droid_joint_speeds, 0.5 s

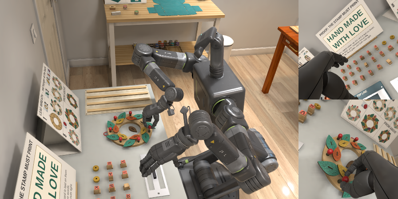R joints 114 5 -97 123 68 -100 126, 375 42 876, 2 -1 -100, 99 -16 2, 5, tips 16 31 125, 16 59 125, 7 44 69, -10 41 61, -22 40 55. L joints 118 82 -61 97 88 -99 14, 424 480 1109, 2 0 -100, -100 0 -2, 96, tips 15 12 123, 21 -106 124, 4 -106 125, -13 -107 122, -28 -104 102. Torso joints 182. Base. Camera 597 1098 1898, -16 -77 -62, -98 17 3

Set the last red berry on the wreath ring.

[-0.04, -0.01, -0.05, 0.00, -0.05, 0.01, 0.02, 1.00, -0.003, 0.001, -0.002, 0.000, 0.000, 0.000, 0.000, 0.000, 0.000, 0.000, 0.000, 0.000, 0.000, 0.000, 0.000, 0.00, 0.00, 0.00, 0.00, 0.00, 0.00, 0.00, 0.00, 0.000, 0.000, 0.000, 0.000, 0.000, 0.000, 0.000, 0.000, 0.000, 0.000, 0.000, 0.000, 0.000, 0.000, 0.000, 0.000, 0.000, 0.000, 0.000]
